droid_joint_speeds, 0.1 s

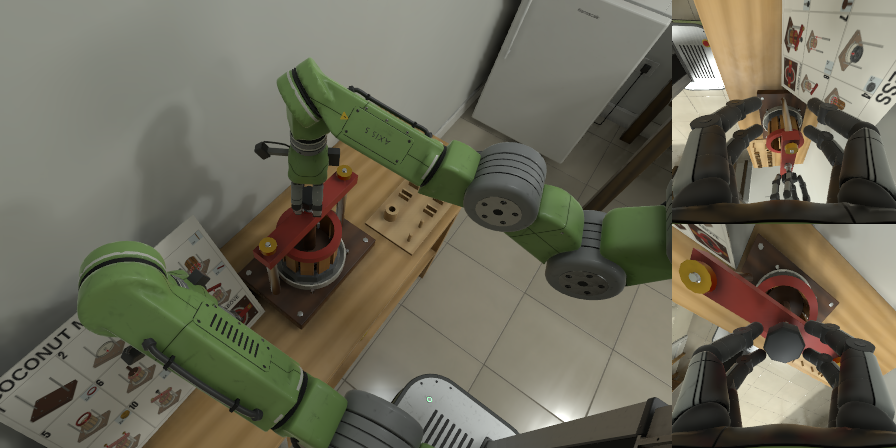R joints -15 28 77 1 131 133 -161, 603 -62 276, 0 0 -100, 60 -80 0, 45, tips 18 -30 147, 18 31 147, -18 31 147, -18 -31 147. L joints 11 6 84 30 133 153 -67, 572 222 294, 11 -26 -96, 99 2 11, 50, tips 19 33 146, 18 -33 146, -18 -34 146, -18 33 146. Torso joints 726. Base. Camera 293 300 928, 30 -45 -84, -78 -62 5

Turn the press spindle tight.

[0.00, -0.02, -0.03, 0.07, -0.04, 0.06, 0.04, 0.79, 0.000, 0.050, 0.000, 0.000, -0.050, 0.000, 0.000, -0.050, 0.000, 0.000, 0.050, 0.000, 0.00, -0.01, -0.02, 0.02, 0.01, -0.01, 0.01, 0.60, 0.000, 0.000, 0.000, 0.000, 0.000, 0.000, 0.000, 0.000, 0.000, 0.000, 0.000, 0.000, 0.006, 0.000, 0.000, 0.00]
